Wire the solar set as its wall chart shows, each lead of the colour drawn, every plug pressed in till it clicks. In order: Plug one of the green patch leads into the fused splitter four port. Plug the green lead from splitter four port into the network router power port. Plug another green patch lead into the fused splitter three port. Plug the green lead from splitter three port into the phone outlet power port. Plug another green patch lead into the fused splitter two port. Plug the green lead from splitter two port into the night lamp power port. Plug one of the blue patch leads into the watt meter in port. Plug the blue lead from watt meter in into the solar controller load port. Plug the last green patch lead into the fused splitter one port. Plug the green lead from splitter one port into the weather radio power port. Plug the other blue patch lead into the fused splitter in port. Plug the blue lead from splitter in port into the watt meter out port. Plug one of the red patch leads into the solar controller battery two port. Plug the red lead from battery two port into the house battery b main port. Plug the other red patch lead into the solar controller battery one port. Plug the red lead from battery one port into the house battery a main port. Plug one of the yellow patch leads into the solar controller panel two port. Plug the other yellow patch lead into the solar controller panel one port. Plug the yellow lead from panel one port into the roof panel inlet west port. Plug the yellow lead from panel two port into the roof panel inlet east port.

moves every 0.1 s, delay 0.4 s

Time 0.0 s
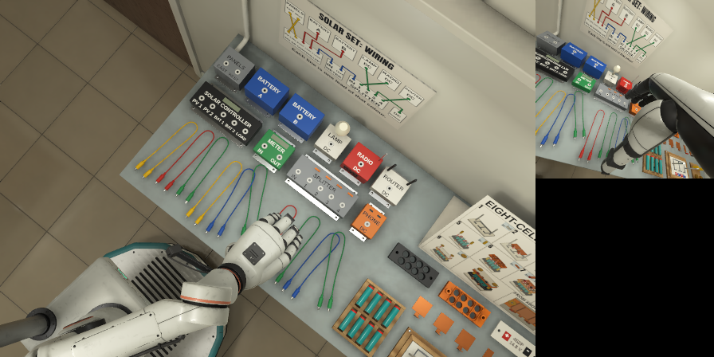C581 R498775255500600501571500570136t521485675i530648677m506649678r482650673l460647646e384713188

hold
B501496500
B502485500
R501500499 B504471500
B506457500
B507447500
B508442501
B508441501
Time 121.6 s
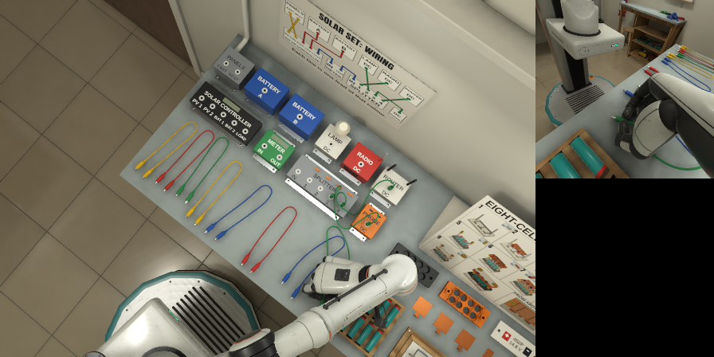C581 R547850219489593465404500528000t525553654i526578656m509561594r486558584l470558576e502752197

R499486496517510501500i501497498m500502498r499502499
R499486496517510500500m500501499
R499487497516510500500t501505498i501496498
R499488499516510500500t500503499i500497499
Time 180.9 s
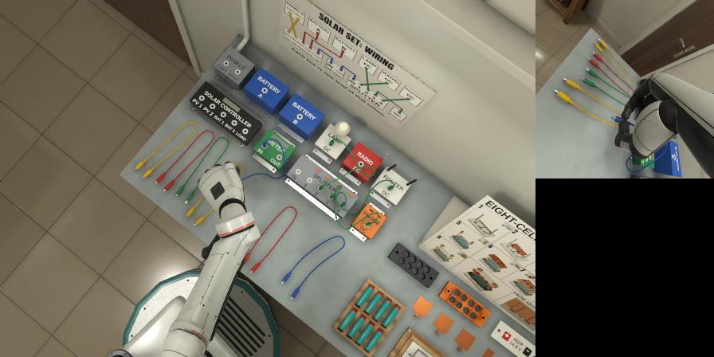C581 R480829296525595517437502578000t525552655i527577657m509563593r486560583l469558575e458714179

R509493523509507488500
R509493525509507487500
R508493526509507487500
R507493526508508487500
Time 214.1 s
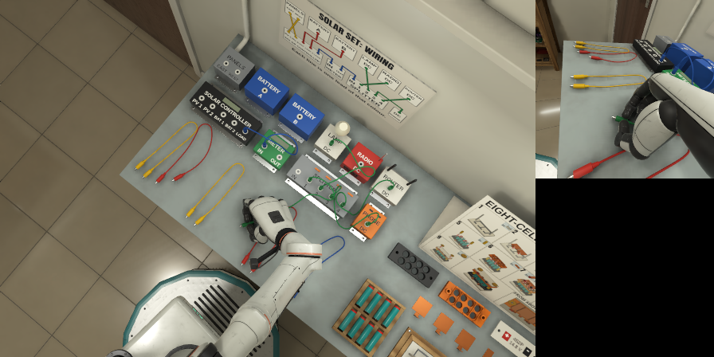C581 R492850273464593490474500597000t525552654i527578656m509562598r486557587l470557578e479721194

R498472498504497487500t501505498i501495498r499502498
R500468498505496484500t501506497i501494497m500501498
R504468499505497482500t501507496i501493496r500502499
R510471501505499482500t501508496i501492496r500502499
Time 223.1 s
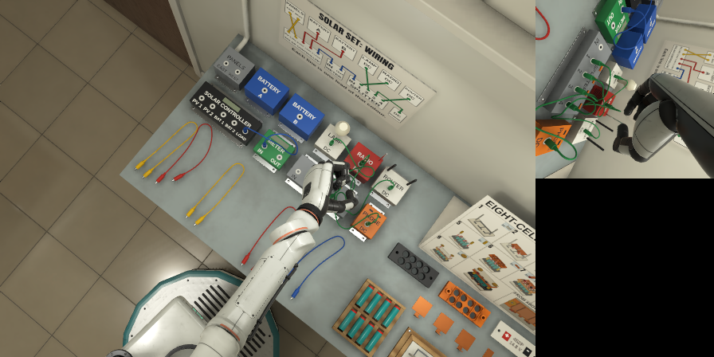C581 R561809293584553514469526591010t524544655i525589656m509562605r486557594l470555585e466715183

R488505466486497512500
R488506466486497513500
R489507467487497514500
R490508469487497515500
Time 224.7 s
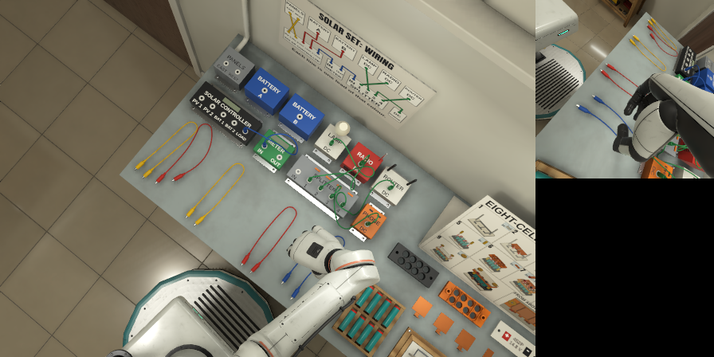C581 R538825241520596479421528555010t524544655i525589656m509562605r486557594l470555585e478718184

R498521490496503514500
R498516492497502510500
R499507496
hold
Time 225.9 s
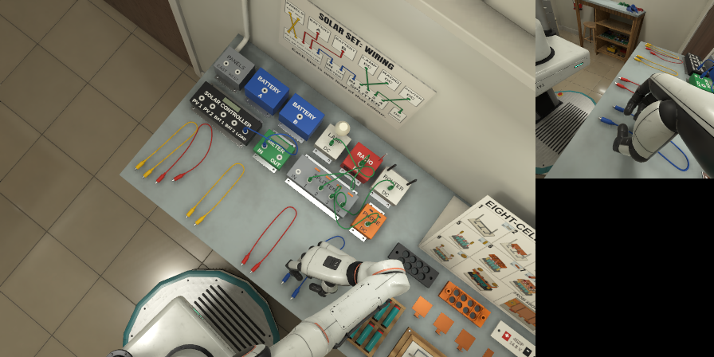C581 R533840230478593469418500557010t524544655i525589656m509562605r486557594l470555585e500730192

R493514490
R496514495
R499511499
R502506504
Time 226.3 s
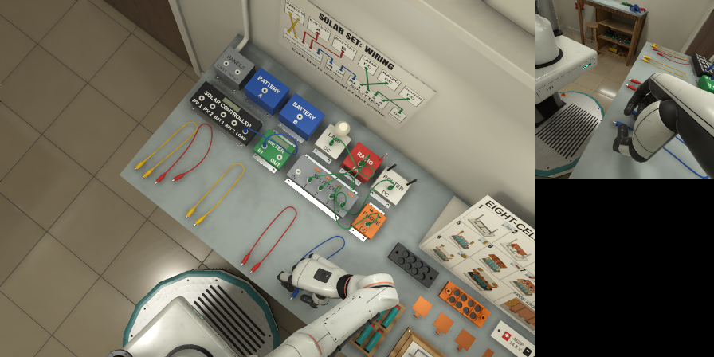C581 R527843222479593469418500557010t524544655i525589656m509562605r486557594l470555585e496727188

R505502508
R507500511
R507500510
R504502506
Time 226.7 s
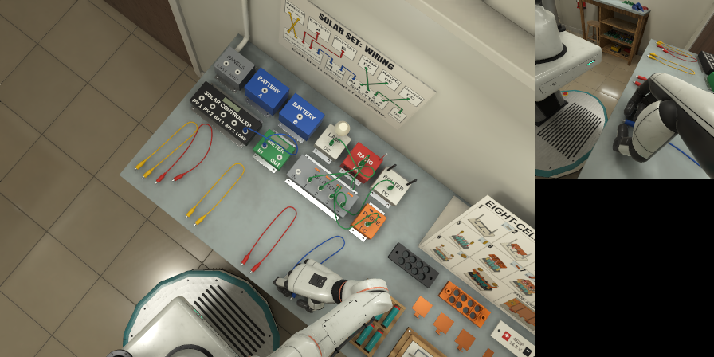C581 R526849219479593469418500557010t524544655i525589656m509562605r486557594l470555585e497728188

R501503501
hold
hold
Ri500499500
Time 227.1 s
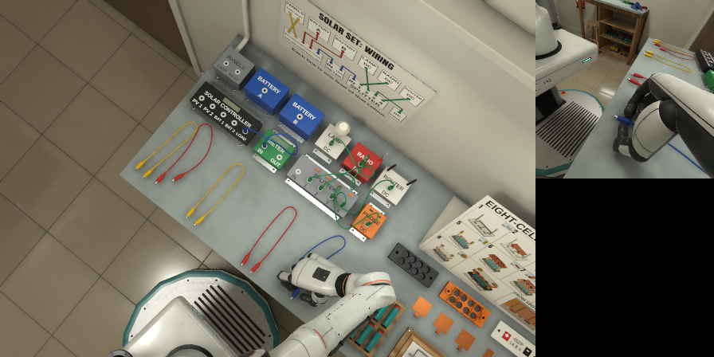C581 R528850223479593469418500557010t524544655i525589656m509562605r486557594l470555585e500730191

hold
Rt500504500i501495500
hold
Ri500496500
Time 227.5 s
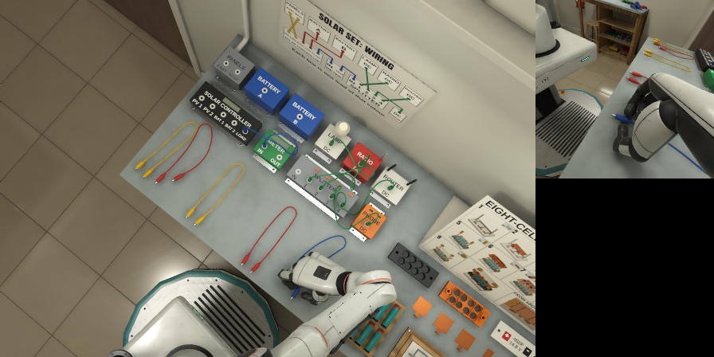C581 R529850224479593469418500557010t525544654i525589656m509562605r486557594l470555585e500731191

Rt499502500i500496500
Rt499502500i500496500
Rt500503500i501496500
Rt500503500i501496500
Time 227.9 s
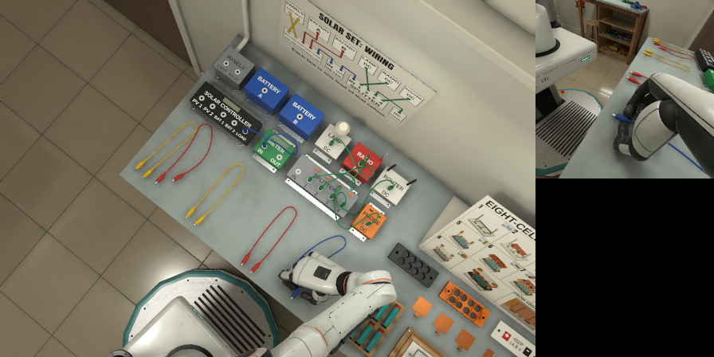C581 R529851224479593469418500557005t525547654i526585656m509562605r486557594l470555585e500730191

Rt500503500i500496500
Rt500499500i499500500
Rt500503499i500497498m499500499r500500498l500500498
Rt501507497i502493496m500499495r500500496l501500496
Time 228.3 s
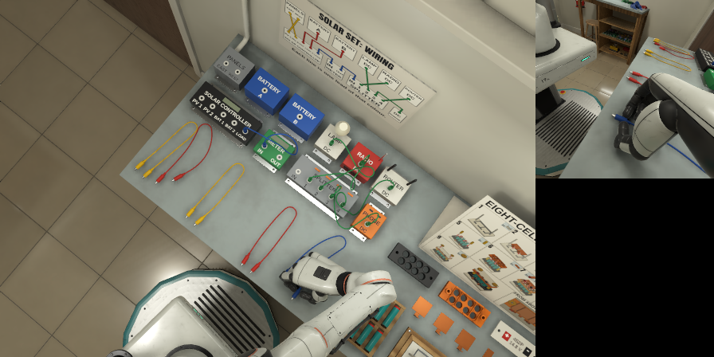C581 R529851224479593469418500557000t524550654i526581656m509562605r486557594l470555585e500730191

Rt501510496i502490495r500500496
Rm500500495r500500496l501501496
Rt501507498i501494498m500500495r500500496l501501496
Rt500504499i500497499r500500496
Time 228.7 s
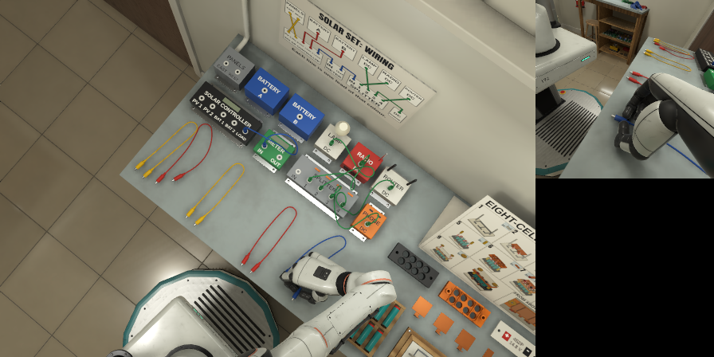C581 R529851224479593469418500557000t525551654i526579656m509562605r486557593l470555584e500730191

Rm500500496r500501496l500501497
R499496499501500498500t501505498i501495498m500500496r499501496l500501497
R499490498501500496500t501506497i501494497m500500496r499501496l500501497
R497482498502501492500t501504498i501496498m500501496l500501497
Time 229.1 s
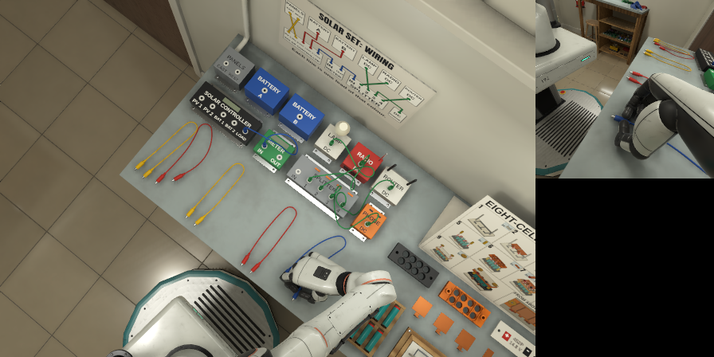C581 R529851224479593469418500557000t525553654i527578656m509561598r486557588l471556579e500730191

R496477498503501487500r500502498l500501498
R495475500504501484500m500502498l500501499
R495476503505501483500t501505498i501494497m500502499r500502499l500501499
R496479507505500482500t501507497i501493496r499502499
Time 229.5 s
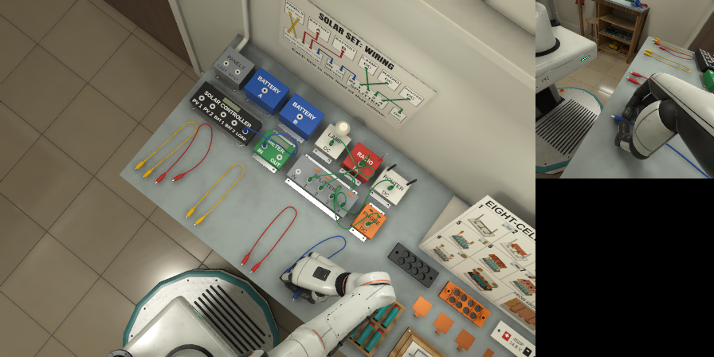C581 R529849224481594470418502557000t525553654i526578656m509561592r486557583l470558575e498729190

R498481510506500482500t501508497i501492496r499502499
R498482515507500483500t501509496i501492495
R499484519507499484500t501510496i502491495r500501499
R499488522507499484500
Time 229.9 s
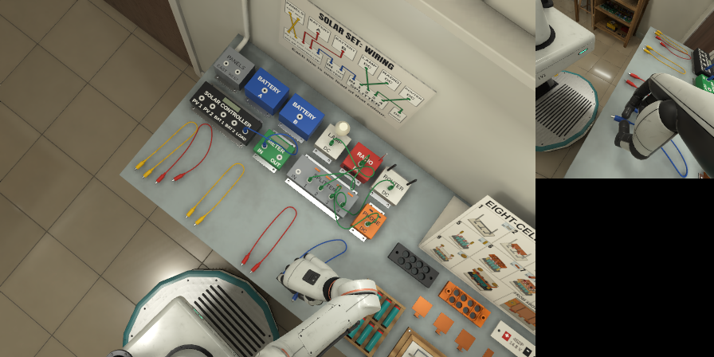C581 R528839224502597475421517559000t525553654i527578656m509564589r486559581l469559573e480718181

R500490524508500484500t501511495i502490495
R500490527510501484500
R500491529511501484500
R501492530511502485500
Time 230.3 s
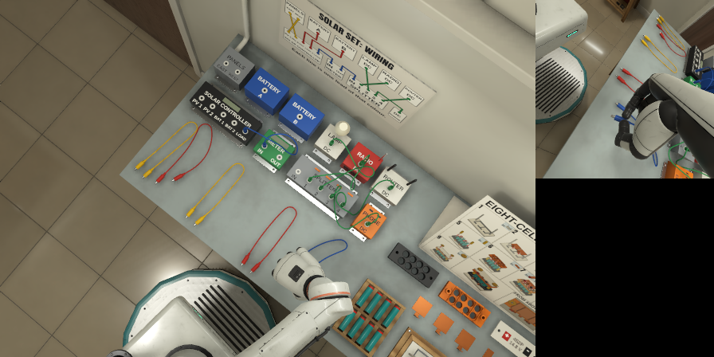C581 R529832231528595484427532561000t525553654i526578656m509564589r486561580l469559572e464713173

R502493531512502486500
R502493532513503487500
R502494533513503488500
R502495533513503489500
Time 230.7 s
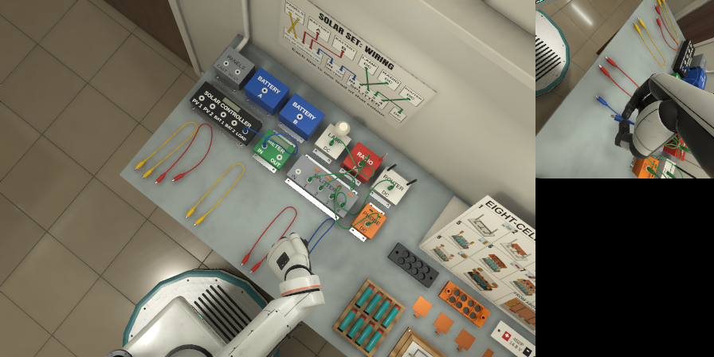C581 R530828243549587494437540567000t525553654i526578656m509564589r486561579l469559572e454712167

R502496534513503490500
R502496534513503490500
R502495534513503491500
R502495534513504492500
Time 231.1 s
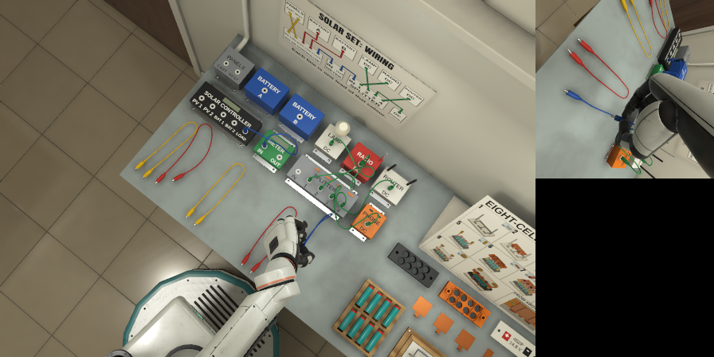C581 R532824258565576504449539577000t525553654i526578656m509564589r486561579l469559572e451712164

R501496533513504492500
R498496534513503492500
R497496535512503492500
R498497535512503493500
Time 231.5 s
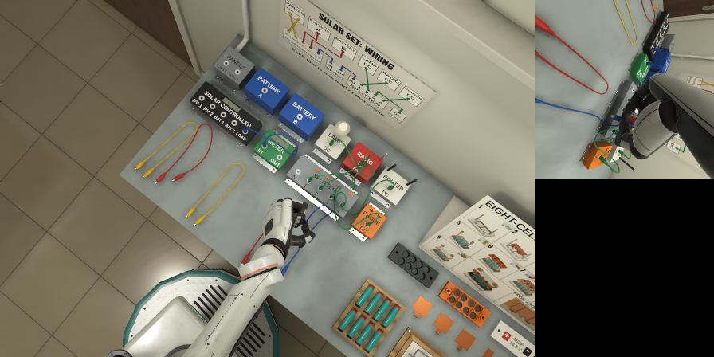C581 R534822273576564512459531586000t525554654i526578656m509564589r486561579l469559572e454712167

R500500534512502493500
R499502533512502493500
R497505532511501493500
R495510528510501494500
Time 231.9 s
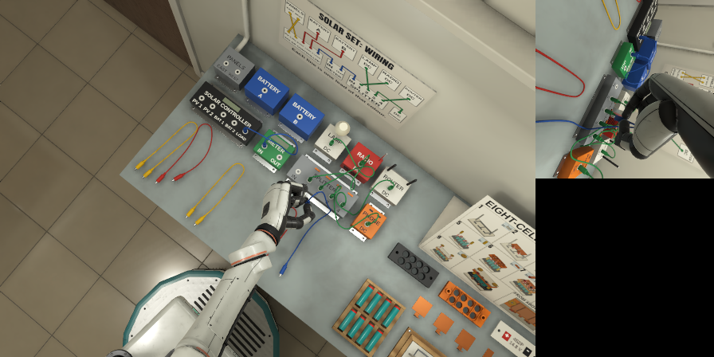C581 R536820287583553517468519593000t525554654i526578656m509564589r486561579l469559572e458713175

R492518523508500494500
R490520517505499495500
R490520511
R493514505
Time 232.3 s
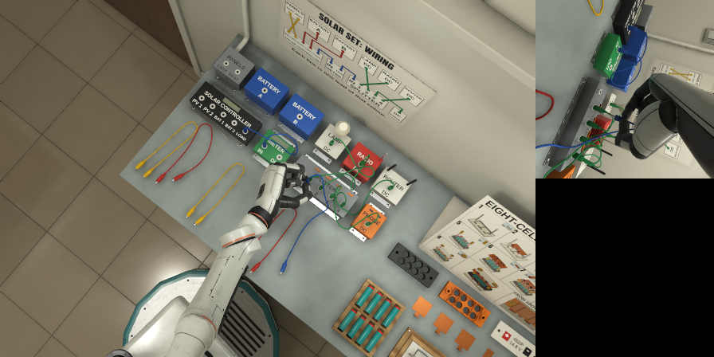C581 R536820302588542521474506596000t525554654i526578656m509564589r486561579l469559572e462716188

R497506501500499500500t501509496i501491495
Rt501507497i501492496
R500499498500499500500t501504498i501495498m500500499
hold
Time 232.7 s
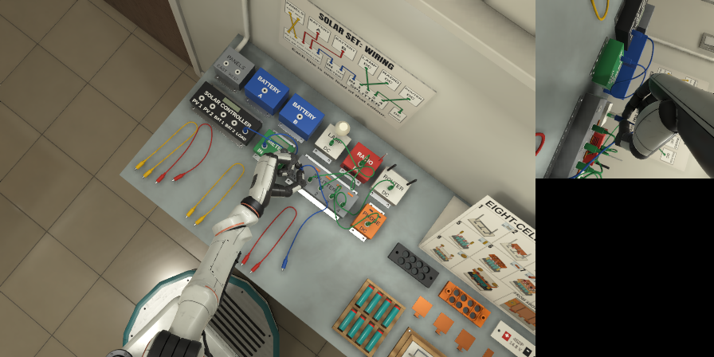C581 R532828310591535524475500597000t525554654i526578656m509564589r486561579l469559572e464721201

hold
hold
hold
R500504499502500500500
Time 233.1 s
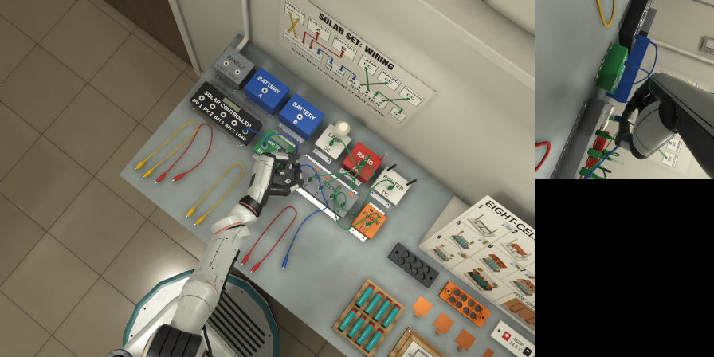C581 R531829311591535524474500597000t525553654i526578657m509564589r486561579l469559572e464721203

R500508499503500499500
R500508499t501505498m500500501
R500505499t501506497i501493496
R500503499t501505498i501494497
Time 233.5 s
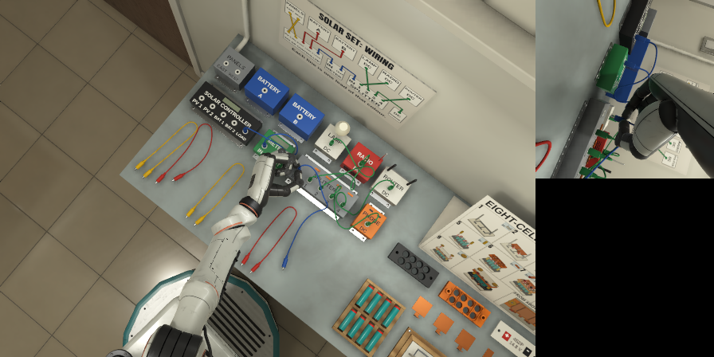C581 R531829310590535525474500596000t525553654i526578657m509564588r486561579l469559572e464721202

R500503498i501495497
R500504498i501495498
R500503499
R500502499
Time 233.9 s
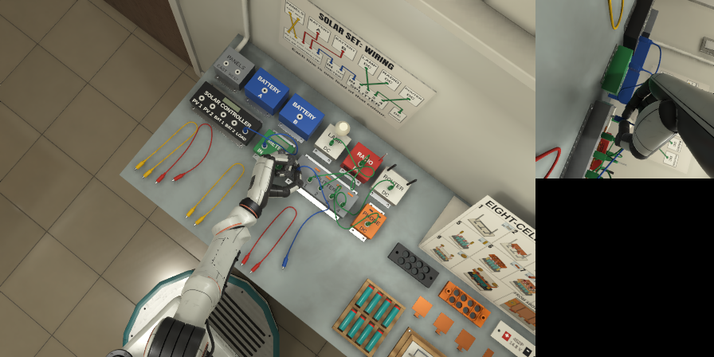C581 R531833311591533525474498596000t525553654i526578657m509564589r486561579l469559572e465723206

Rt501506497i501493496
Rt501508497i501492496
Rt502509496i502491495
Rt502512495i502488494
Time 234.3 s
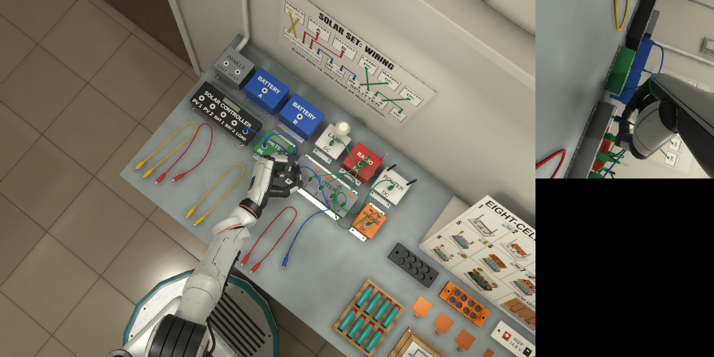C581 R531834311591533526474498596000t524553654i526578657m509564589r486561579l469559572e466724207

R500502498501500501500t504519490i504482489m500500501r500500501l501500501
R501504497502500502500t504521489i504480488
R501507497t504522488i505480487r499500500
R500510497501500501500
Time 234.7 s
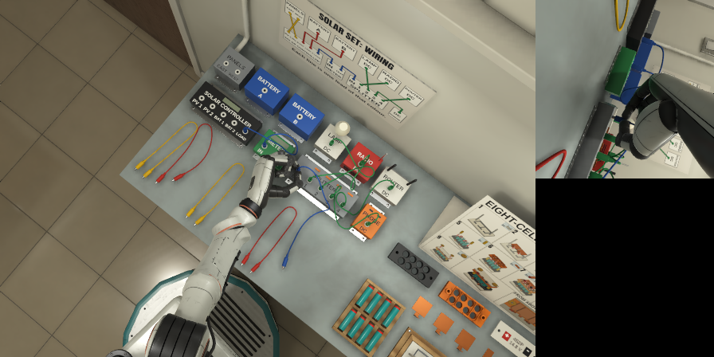C581 R531834311591533526474498596000t524553654i526578657m509564589r486561579l469559572e466724207

R500512497m500500499
R500513497
hold
hold
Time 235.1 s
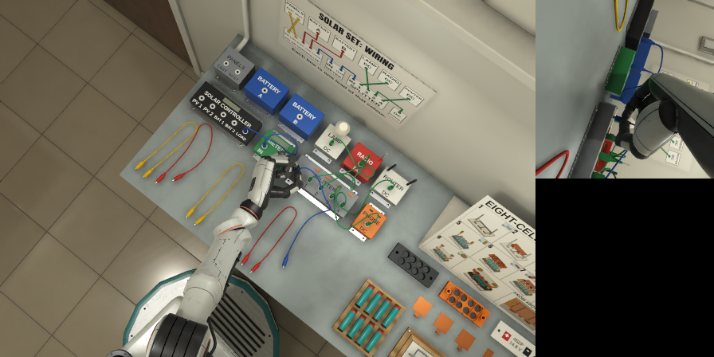C581 R531835310590534526474495596000t524553654i526577657m509564590r486561580l469559573e466724207

R500504498
R500501499
R500500499
hold
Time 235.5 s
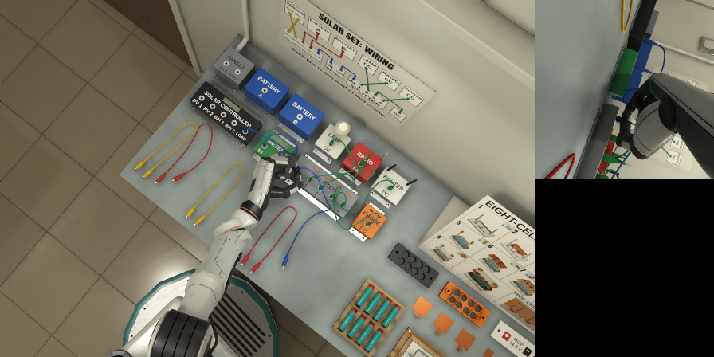C581 R531836310590534527473494596000t523554654i526578657m509564589r485561580l469559573e467725209

hold
Rt502511495i502489494l500500499
Rt499500500i500499500l500500501
R500501499t500499500i500501500l500500501
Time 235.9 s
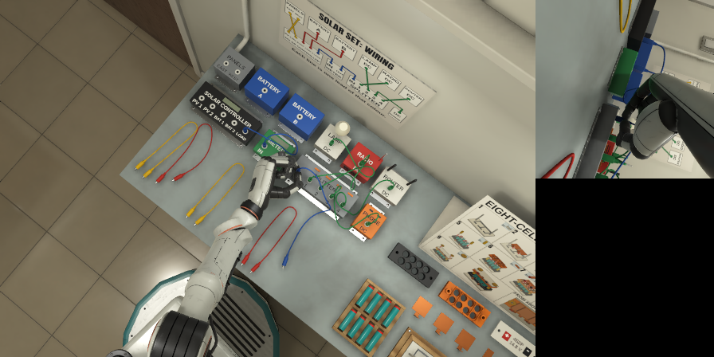C581 R531836310590535526474495596000t523554654i526577657m509564589r485561580l469559573e467725208

Rt500498500i500502500l501500500
Rt501498500i500502500l501500500
Rt501497500i500502500
Rt501492500i499510499m500498506r500499502l501498503
Rt501494500i499509499m500499508r501495505l501498504
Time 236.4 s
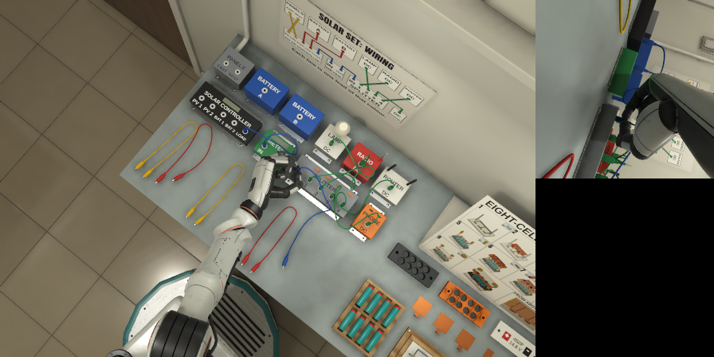C581 R531836310590534526474495596000t522552654i526578657m509564589r485561580l468559573e467725208

Ri499506500m500500508r501497508l501497508
Rm499500509l500499505
Rm499499507r500499504l500500504
Rm500500503r500500503l501500502
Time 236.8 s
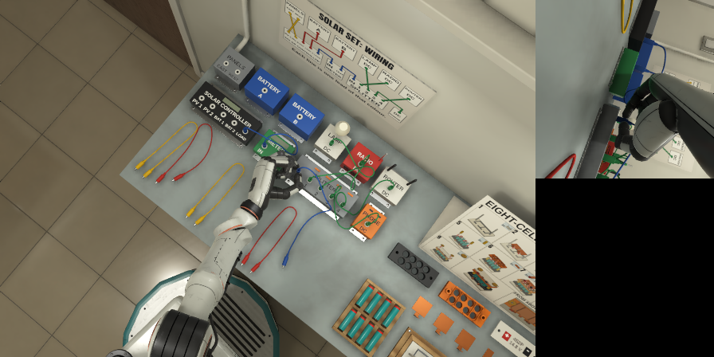C581 R531837310590535526474495596004t524548654i526583657m509563590r485560581l469559574e467725209

Rm500500503r500500503l501500502
Rr500500503l501500502
Rr500500503l500500502
R499499499l500499502
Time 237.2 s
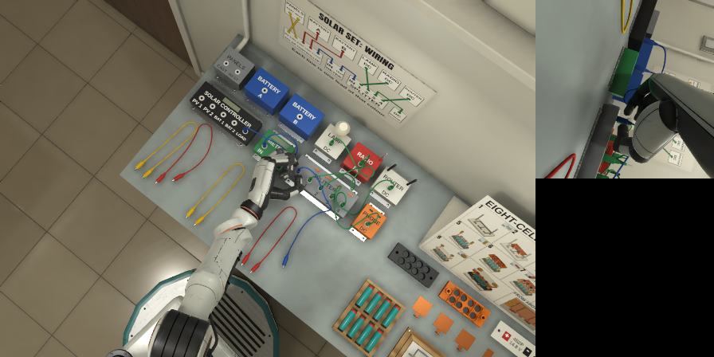C581 R531837310590534526474495596010t524544654i525589657m509562602r486557589l469556581e467725209

R498497498
R496495497
R494491497
R491488497
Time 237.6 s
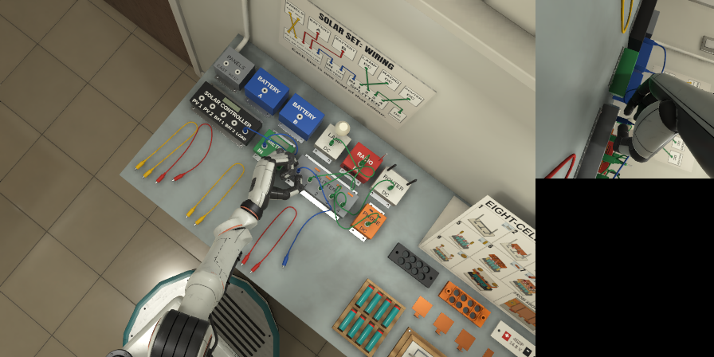C581 R531837310590534526474495596010t524544654i525590657m509562605r486556593l470556584e467725209

R491482497
R494477497501499500500
R497475496500498502500
R499478493496498504500
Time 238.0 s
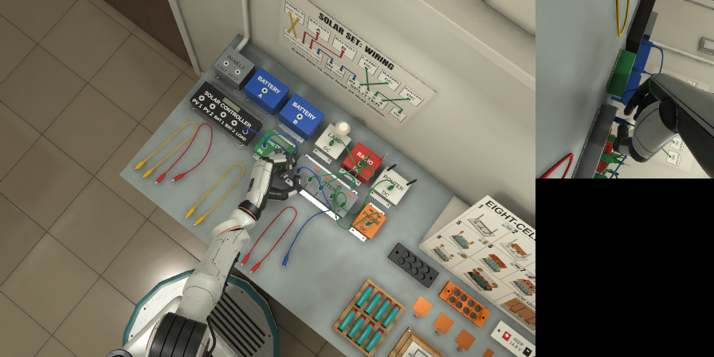C581 R529835310590534526474495596010t524544654i525590657m509562605r486557594l469555585e465724207

R500482491493497504500
R500487487491497505500
R500491484490497506500
R499493483490496506500
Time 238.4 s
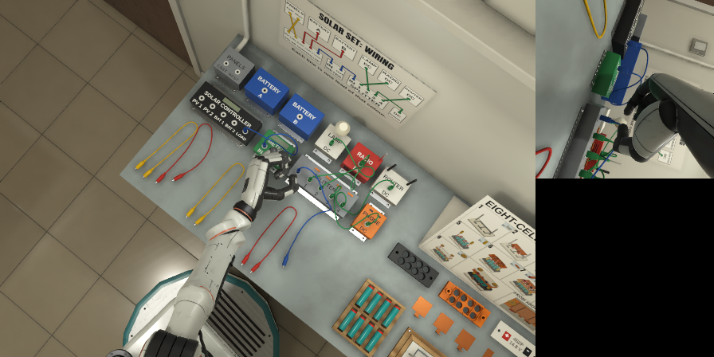C581 R526827309589535528472494596010t524544654i525590657m509562605r486557594l469555585e462719199

R500495482490496505500
R501497482489496505500
R501498483489495506500
R501498483489495506500
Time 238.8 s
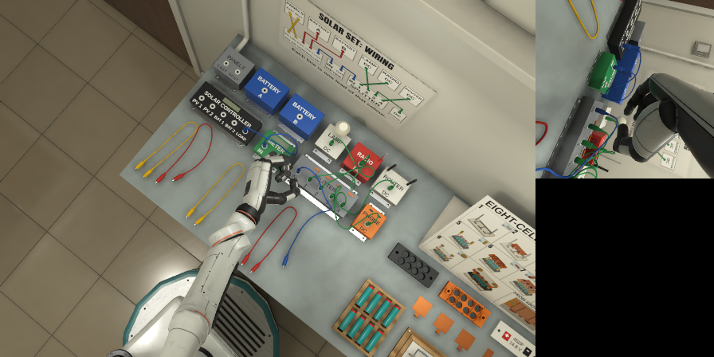C581 R526821304585545527468505594010t524544654i525590657m509562605r486557594l469555585e460715186

R501499482488496506500
R501499481488495506500
R503500480487495507500
R503501481487494507500
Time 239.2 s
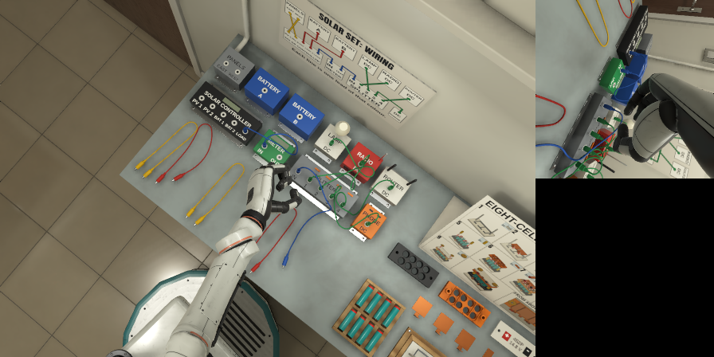C581 R525821297580555525460517590010t524544654i525590657m509562605r486557594l469555585e458713177

R503502481486494508500
R503502481486494509500
R503502481486494509500
R502502481486494509500
